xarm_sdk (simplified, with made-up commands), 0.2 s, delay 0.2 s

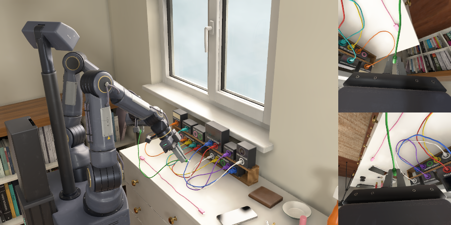R 413 -193 163, 37 -41 -84, 74 68 0, 10. L 399 157 166, 33 43 -84, -80 60 0, 10. Base. Camera -314 -1280 927, 48 79 -39, 84 -54 -4
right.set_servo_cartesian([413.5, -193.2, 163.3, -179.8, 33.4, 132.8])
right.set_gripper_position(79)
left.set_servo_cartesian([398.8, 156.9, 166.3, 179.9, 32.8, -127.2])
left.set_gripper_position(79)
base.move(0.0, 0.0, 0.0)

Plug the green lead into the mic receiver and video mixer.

right.set_servo_cartesian([483.0, -182.3, 155.3, -179.8, 33.1, 150.1])
right.set_gripper_position(0)
left.set_servo_cartesian([457.9, 116.2, 163.2, 180.2, 32.8, -141.9])
left.set_gripper_position(1)
